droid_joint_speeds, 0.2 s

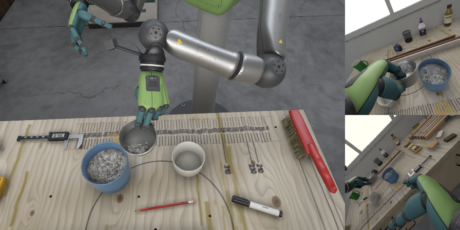R joints 24 18 0 114 63 -84 60, 528 -114 222, -9 92 -38, 96 -1 -26, 96, tips 15 -12 123, 21 106 124, 4 106 125, -13 107 122, -28 104 102. L joints 58 30 -50 99 16 -104 95, 647 207 176, 29 -10 -95, -60 -80 -10, 0, tips 13 -44 121, 24 -54 123, 9 -56 124, -10 -43 56, -22 -42 51. Camera 852 516 696, -43 -40 -81, -66 75 -3

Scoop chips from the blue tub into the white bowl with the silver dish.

[0.00, 0.00, 0.00, 0.00, 0.00, 0.00, 0.00, 0.00, 0.000, 0.000, 0.000, 0.000, 0.000, 0.000, 0.000, 0.000, 0.000, 0.000, 0.000, 0.000, 0.000, 0.000, 0.000, -0.34, 0.45, 0.54, 0.50, 0.69, -0.06, -0.02, 1.00, 0.006, 0.003, 0.002, 0.000, 0.000, 0.000, 0.002, -0.006, 0.004, 0.000, 0.000, 0.000, 0.000, 0.000, 0.000]
